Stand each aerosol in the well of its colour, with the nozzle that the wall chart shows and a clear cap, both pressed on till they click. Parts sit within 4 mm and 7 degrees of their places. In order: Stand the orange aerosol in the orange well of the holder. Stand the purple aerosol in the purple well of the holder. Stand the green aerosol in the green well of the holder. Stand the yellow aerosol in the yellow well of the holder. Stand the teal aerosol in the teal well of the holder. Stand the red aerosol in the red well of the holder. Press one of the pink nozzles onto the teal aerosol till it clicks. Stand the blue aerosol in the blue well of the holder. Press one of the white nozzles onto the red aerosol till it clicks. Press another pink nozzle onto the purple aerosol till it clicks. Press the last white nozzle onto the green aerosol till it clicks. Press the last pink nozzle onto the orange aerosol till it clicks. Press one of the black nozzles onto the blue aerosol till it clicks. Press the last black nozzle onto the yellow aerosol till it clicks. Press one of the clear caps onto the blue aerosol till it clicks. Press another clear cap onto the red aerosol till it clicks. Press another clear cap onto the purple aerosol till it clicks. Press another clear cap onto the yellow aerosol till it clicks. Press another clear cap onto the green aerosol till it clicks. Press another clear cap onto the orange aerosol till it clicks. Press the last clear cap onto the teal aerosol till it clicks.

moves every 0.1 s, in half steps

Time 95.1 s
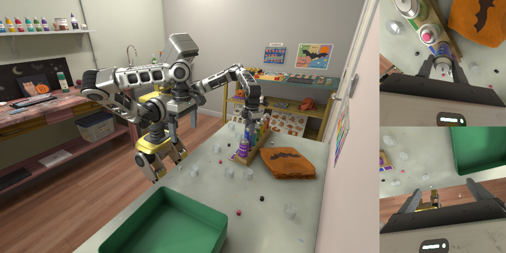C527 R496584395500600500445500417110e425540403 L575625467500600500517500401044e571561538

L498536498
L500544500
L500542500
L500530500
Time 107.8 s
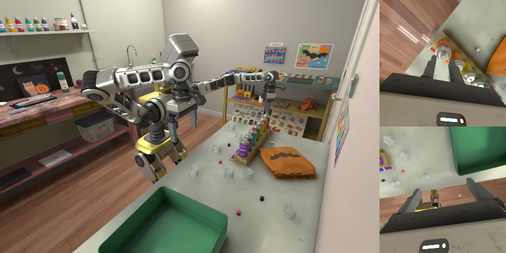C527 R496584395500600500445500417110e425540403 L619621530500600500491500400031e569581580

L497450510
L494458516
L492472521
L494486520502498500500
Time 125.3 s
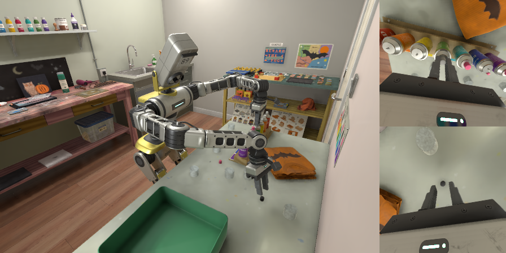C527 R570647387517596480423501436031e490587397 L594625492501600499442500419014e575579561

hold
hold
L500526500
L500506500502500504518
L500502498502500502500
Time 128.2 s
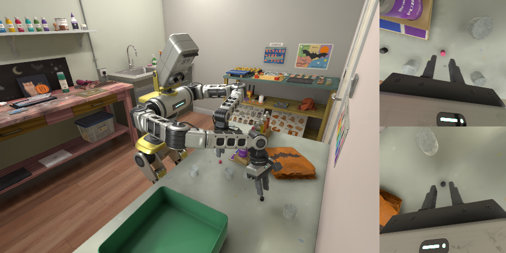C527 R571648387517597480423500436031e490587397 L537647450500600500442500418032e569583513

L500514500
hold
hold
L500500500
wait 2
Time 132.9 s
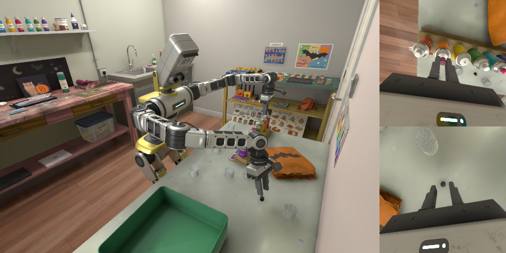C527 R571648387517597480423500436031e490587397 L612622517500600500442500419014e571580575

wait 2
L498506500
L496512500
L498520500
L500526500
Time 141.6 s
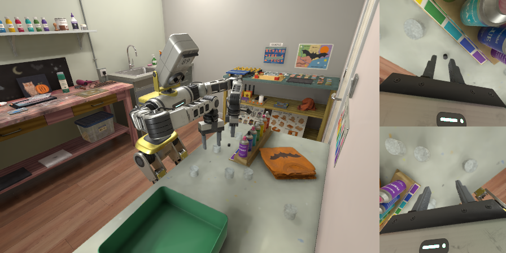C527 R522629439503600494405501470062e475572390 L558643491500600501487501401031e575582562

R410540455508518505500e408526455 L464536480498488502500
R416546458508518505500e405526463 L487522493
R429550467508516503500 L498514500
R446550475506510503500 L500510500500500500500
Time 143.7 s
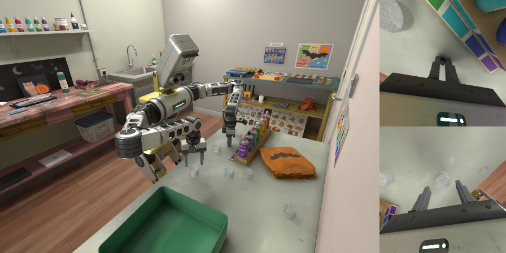C527 R503646430500600500401500484062e451583380 L555658490500600500490500400014e577589557

hold
L500496500
L502478500
L506454503
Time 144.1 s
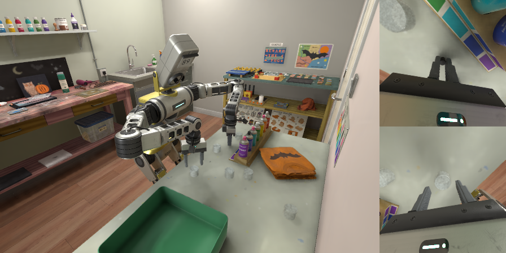C527 R503646430500600500401500484062e451583380 L556656490500600500490500400014e577588557

L516428506
L527412509
L543410512
L557416518
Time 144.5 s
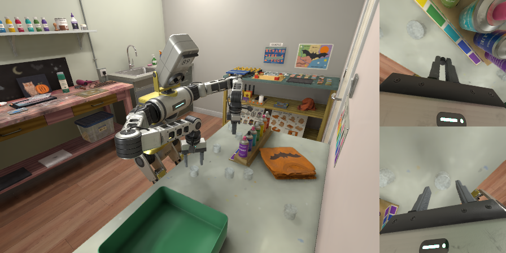C527 R503646430500600500401500484062e451583380 L563636492500600500490500400014e575581562

L568426521e489474531
L578436524e489476525
L586448525
L590458527
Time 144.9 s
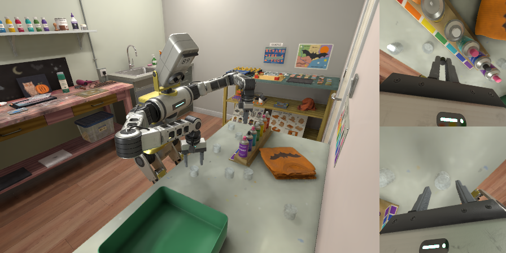C527 R503646430500600500401500484062e451582380 L580623497499600500490500400014e573577568

L594466529
L594476529
L584488524
L568500519
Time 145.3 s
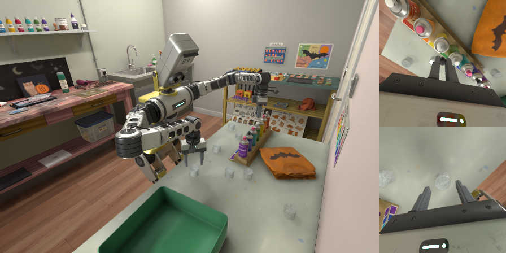C527 R503646430500600500401500484062e451583380 L599618503499600500490500400014e573577569

L541510510
L516514504
L502512500
L500508500
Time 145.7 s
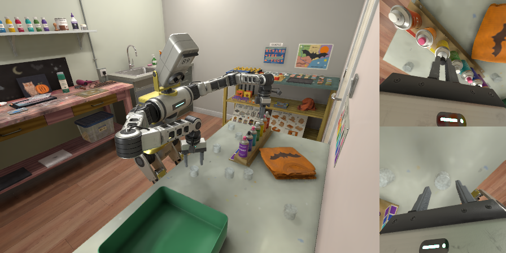C527 R503646430500600500401500484062e451583380 L603621504500600500490500400014e573578569

L500506500
hold
hold
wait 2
L500506500
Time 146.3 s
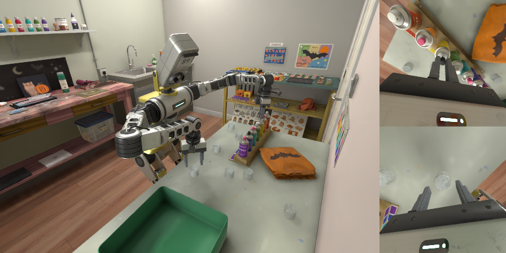C527 R503646430500600500401500484062e451583380 L603621504500600500490500400014e573578569

L500514502
L500522502
L500526500
L500528500
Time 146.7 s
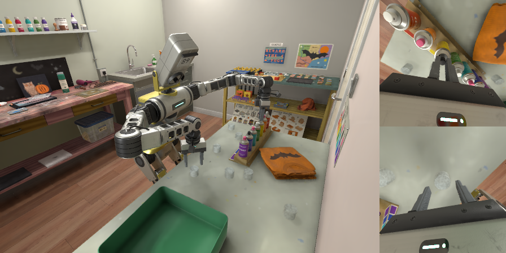C527 R502645430500600500401500484062e451582380 L603624504501600499490500400014e573579569

L500538500
L500542500
L500546500
L500550500
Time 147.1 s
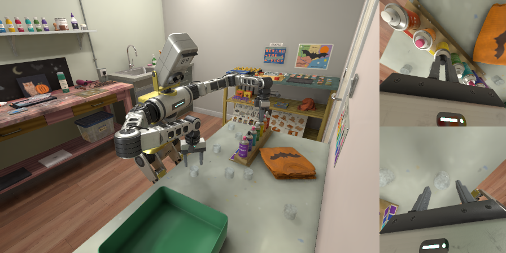C527 R502646430500600500401500484062e451582380 L603625504502600499490499400014e573580570

L500550500
hold
hold
R504528496
R505552494 L500544500
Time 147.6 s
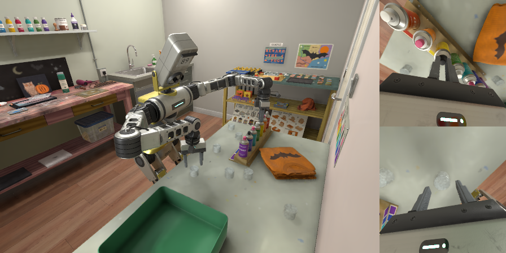C527 R502648430500600500401500484062e451584380 L603625504502600499490499400014e573580570

R502554496 L500524500
R504540498 L500506500
R502522500 L500500500
hold
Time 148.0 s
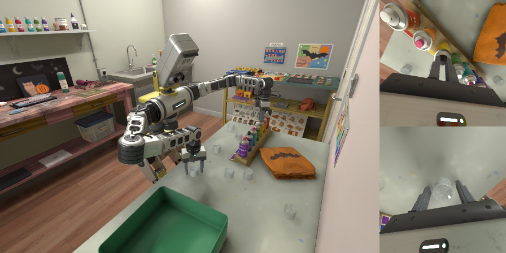C527 R502657429500600500401500484062e452588380 L603625504500600500490500400014e573580569

hold
R500500500500500500474 L500500500500500500517
hold
hold
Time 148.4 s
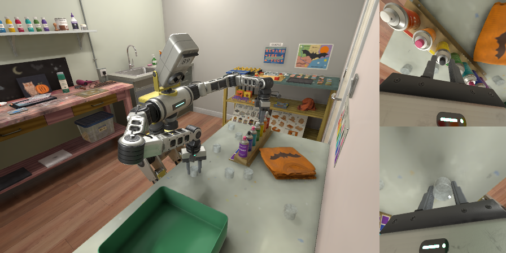C527 R502657429500600500401500484041e452588380 L603625504500600500490500400031e573580569

hold
R502498500 L500498500
R506486503 L500486500
R512470505 L496472504
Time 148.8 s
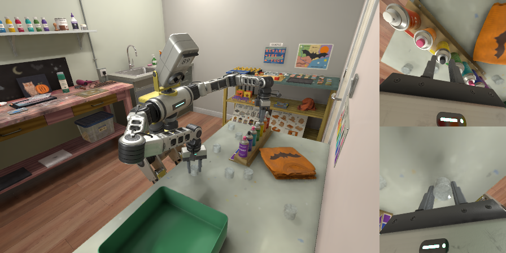C527 R503654430500600500401500484040e452588380 L603623504500600500490500400031e573580569

R533450515 L482474520500496500500
R556434528e561460516 L464484543500492500500e481494546
R571432537e576456526 L450496561500488502500e473504568
R576436540 L439502570500486502531e464514577
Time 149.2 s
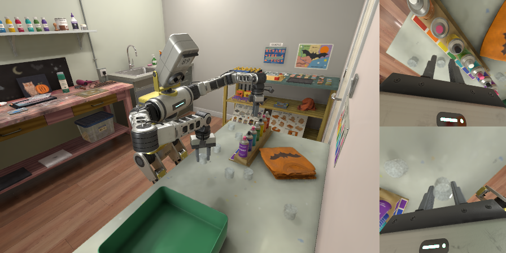C527 R513643435500600500401500484040e464580383 L596620513500600500496500400031e569579578

R580442540 L434510574500486500500e458520578
R582446540 L434516576500486500500
R584448542 L436524576500486500500
R584452542 L437532572502486502500
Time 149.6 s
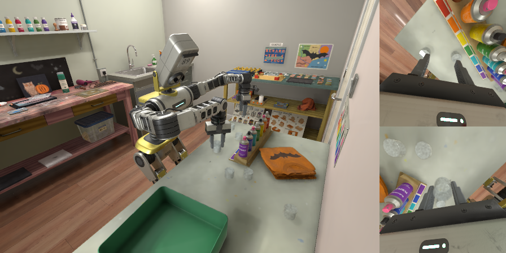C527 R531630444499600500401499484040e481574393 L582623529501600499506499400062e559585595

R586454543 L441544569502486502500
R588456543 L446556561500488502500
R588458545 L457564548500492502500
R588462545 L471566533502494500500
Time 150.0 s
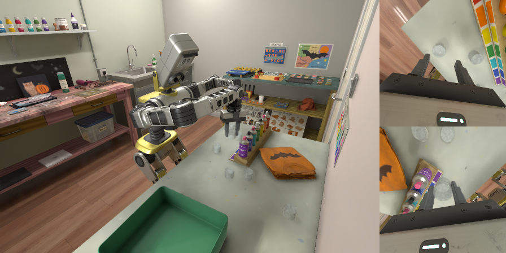C527 R553619455499600500401499484040e496570407 L569637542500600500515500401062e545592608

R592468543 L484558519
R592476543 L493544507
R584488540 L500528502
R571504533 L500514500
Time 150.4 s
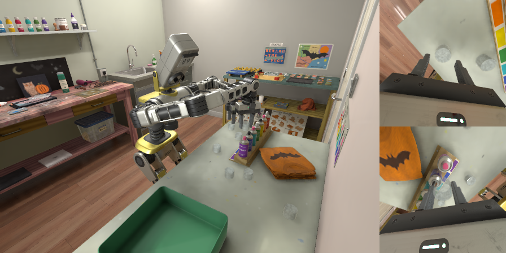C527 R571615464499600500401499484040e508569427 L568645544500600501516501401062e541593611

R544530518 L500506500
R522550506
R506554501
R502546498
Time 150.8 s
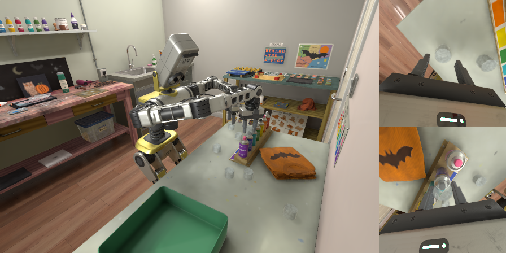C527 R575625466500600500401500484041e512574433 L568646544500600501516501401062e541593611

R500530498
R500516500
hold
R500506500
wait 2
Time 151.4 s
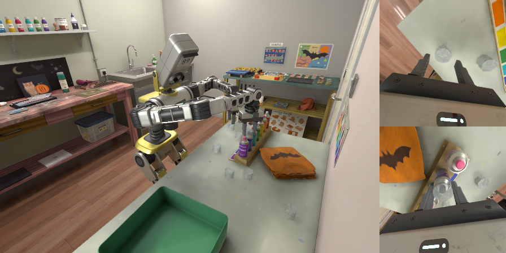C527 R575627466500600500401500484042e512576432 L568646544500600500516500401062e541593611

R500518500
R500530500
R500538500
R500544500
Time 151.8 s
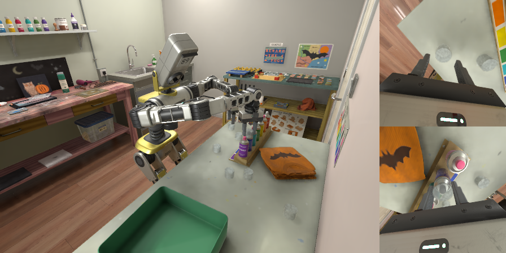C527 R575627466500600500401500484043e512577433 L567645544500600500516500401062e541593611

R500546500
R500546500500500500504
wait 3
R500546500500498502500
hold
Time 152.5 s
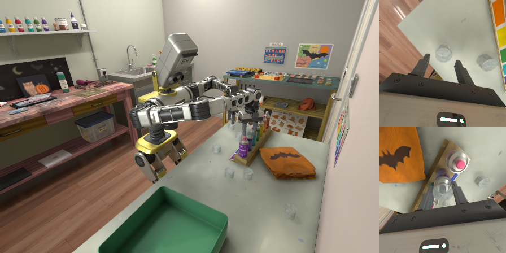C527 R575627466501600500401501484043e512577432 L567645544500600500516500401062e541593611

hold
L506528499498500502500
R498542500 L510552499
R500524500 L508554501
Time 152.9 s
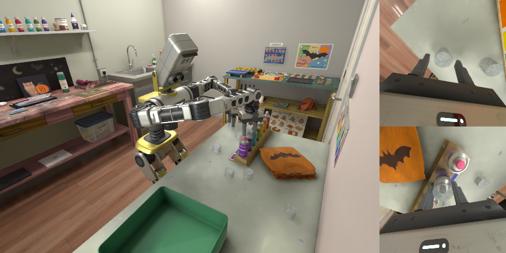C527 R575627466501600500401501484043e512577432 L568652544500600499516500401062e541593611

R500506500 L504542498
R498502500 L502522500
L502506500
L500500500
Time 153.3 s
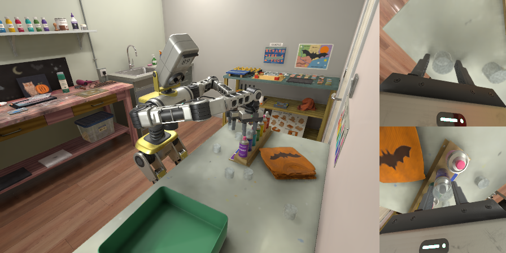C527 R575627466501600500401501483043e512577432 L569657544500600499516500401062e541593610

R500502500500500502519 L500500500500500500474
hold
hold
hold
R500496500 L500498500
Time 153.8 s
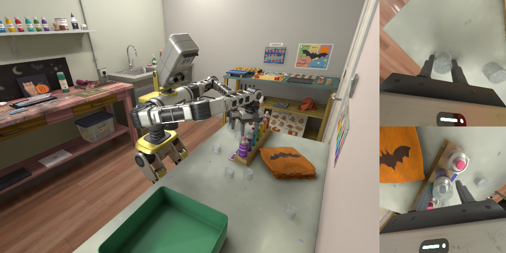C527 R575628466500600500401500483062e512577432 L569656544500600499516500401040e541593610

R500478500 L504486498
R500460498 L510468497
R499456492500502500500 L531444491
R496462480500504500500 L552428485
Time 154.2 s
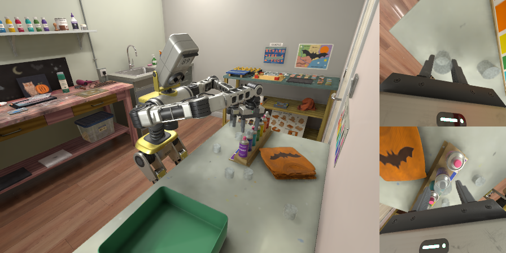C527 R575621465500600500401500484062e511573433 L572649543500600499516499401040e543593609

R487480446500510500500 L566426482
R482498418500514500500 L572430479
R479512404500516500500e465498426 L577434477
R479522405500516500500 L581440478e547472454
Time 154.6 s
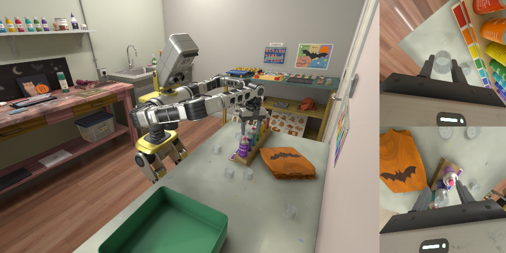C527 R572619450500600500400500493062e506572421 L587634539499600499516500401040e553589602

R479530409500516500500 L583444478e545466450
R479540411500514500500 L585446476
R480550418500514500500 L587450474
R483560426500512500500 L589456477
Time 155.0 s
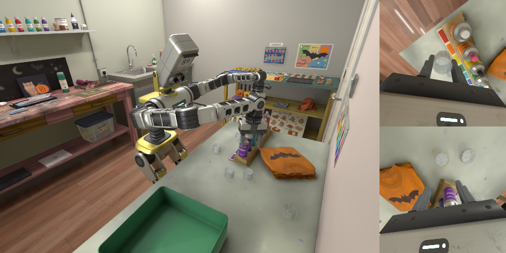C527 R568626433500600500400500503062e499576408 L603623535499600499516500401040e563582590

R488570443500510502500 L585468478
R492572461500506502500 L572484481
R496562478500504500500 L545514488
R499546492 L520540496
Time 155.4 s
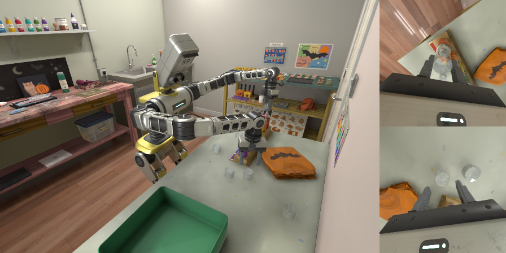C527 R565642422500600501400500510062e496583403 L620618530499600499516500401040e569579578

R500526498 L506550501
R500514500 L502546500
L500530500
L498516500
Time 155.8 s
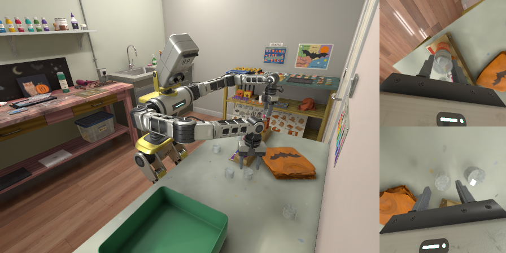C527 R565646421500600500400500510062e496585403 L621627530499600500516500401042e569582579

L500506500
hold
hold
L500518500
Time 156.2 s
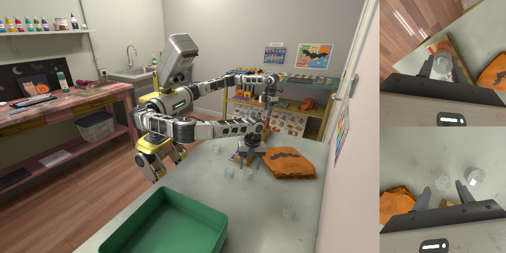C527 R565646421500600500400500510062e496585403 L621627530499600500516500401043e569582579

L500530500
L500540500
L502546500
L502548502
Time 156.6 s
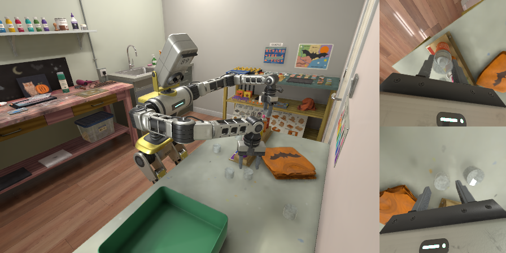C527 R565645421500600500400500510062e496585403 L621627530500600500516500401043e570582579

hold
hold
L502526502
L502506502
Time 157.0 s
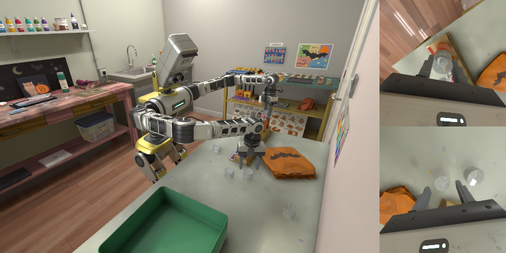C527 R565646421500600500400500510062e496585403 L621627530500600500516500401043e570582579

L502502502
hold
L500502500
hold
L500502500500500500511
